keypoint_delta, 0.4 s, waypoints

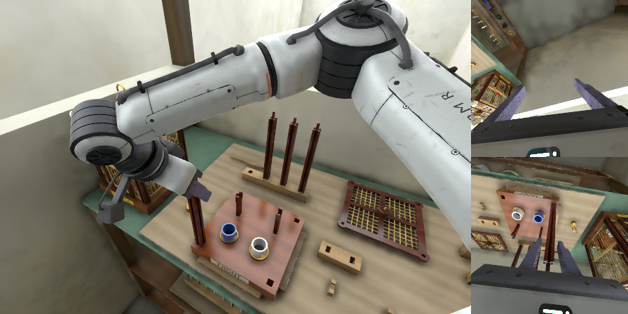R -87 352 343, 27 85 46, -86 0 50, 42. L -461 158 -3, -36 87 35, -70 0 -71, 128. Base. Head -25 37. Camera 588, 0 60 80, 100 0 0

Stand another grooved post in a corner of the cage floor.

R508392506 L500500500 B500500500
